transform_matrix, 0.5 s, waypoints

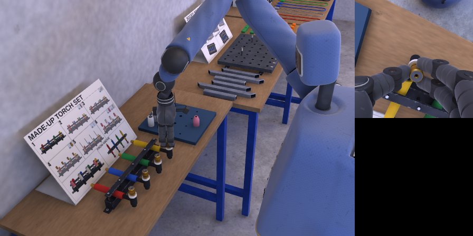R 575 31 85, 0 0 -100, -44 90 0, 6, tips 0 -15 176, 15 13 177, -15 14 177. Base. Camera -79 963 998, 45 -68 -58, -86 -52 -5
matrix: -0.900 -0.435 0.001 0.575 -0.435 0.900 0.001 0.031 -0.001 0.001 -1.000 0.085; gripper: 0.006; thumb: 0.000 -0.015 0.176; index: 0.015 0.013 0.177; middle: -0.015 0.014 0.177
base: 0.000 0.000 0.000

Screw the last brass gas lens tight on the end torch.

matrix: -0.877 0.480 0.000 0.572 0.480 0.877 -0.004 0.032 -0.001 -0.003 -1.000 0.085; gripper: 0.000; thumb: 0.000 0.002 0.168; index: 0.015 0.003 0.173; middle: -0.015 0.004 0.172
